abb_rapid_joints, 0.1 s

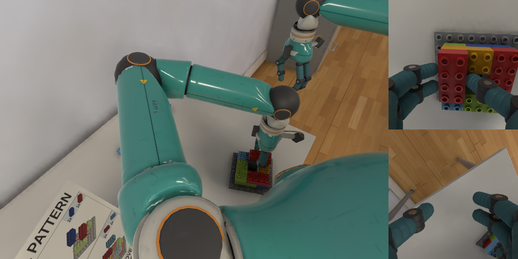R joints 98 58 -63 94 94 -98 -134, 516 -170 162, -7 -1 -100, -98 -21 7, 45, tips 0 -32 145, 12 31 147, -12 31 147. L joints 109 34 -87 121 -99 78 -94, 331 -19 66, 5 -2 -100, -90 44 -5, 30, tips 0 23 143, 12 -25 145, -12 -24 146. Torso joints 420. Base. Camera 28 216 640, 61 -9 -79, -20 -98 -5
T_ROB_R: MoveAbsJ [98.4,58.2,-63.2,94.4,93.6,-98.0,-133.7], vmax, fine, tool0;
T_ROB_R: g_MoveTo 45.4;
T_ROB_R: Set_thumb [0.0,-31.8,145.1];
T_ROB_R: Set_index [11.5,30.7,146.5];
T_ROB_R: Set_middle [-11.5,30.7,146.9];
T_ROB_L: MoveAbsJ [109.1,33.9,-87.4,121.2,-99.2,77.9,-94.1], vmax, fine, tool0;
T_ROB_L: g_MoveTo 30.2;
T_ROB_L: Set_thumb [0.0,22.9,143.3];
T_ROB_L: Set_index [11.5,-24.7,145.3];
T_ROB_L: Set_middle [-11.5,-24.1,145.9];
Set_torso [419.5];
Set_base [0.0,0.0,0.0];

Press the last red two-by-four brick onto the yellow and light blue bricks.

T_ROB_R: MoveAbsJ [98.4,58.1,-63.2,94.4,93.6,-98.0,-133.8], vmax, fine, tool0;
T_ROB_R: Set_thumb [0.0,-32.2,145.1];
T_ROB_R: Set_index [11.5,29.9,146.8];
T_ROB_R: Set_middle [-11.5,30.6,146.9];
T_ROB_L: MoveAbsJ [110.0,34.5,-86.3,121.5,-97.7,78.5,-94.4], vmax, fine, tool0;
T_ROB_L: g_MoveTo 29.1;
T_ROB_L: Set_thumb [0.0,22.6,143.2];
T_ROB_L: Set_index [11.5,-24.6,145.1];
T_ROB_L: Set_middle [-11.5,-22.8,145.5];
Set_base [0.0,0.1,0.0];
